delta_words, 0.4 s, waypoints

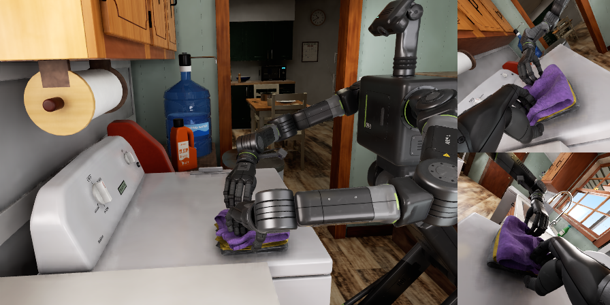R 36 404 866, -8 93 -35, -23 -36 -90, 35, tips 15 22 124, 21 73 125, 4 71 125, -12 71 122, -28 73 110. L 42 404 713, -11 93 34, 27 36 -90, 36, tips 15 -21 124, 21 -72 125, 4 -72 125, -12 -71 121, -28 -74 109. Base. Camera 1353, -1 26 96, 100 2 0

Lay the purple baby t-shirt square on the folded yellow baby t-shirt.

R right 2 up 2 away 5 tipaway 3 tipright 1t500500500i500499500m500499500r500501500l500501500 L right 2 up 1 near 6 tipnear 3 tipright 1 close 1t500500500i500502500m500500500r500499500l500500500 B500500500
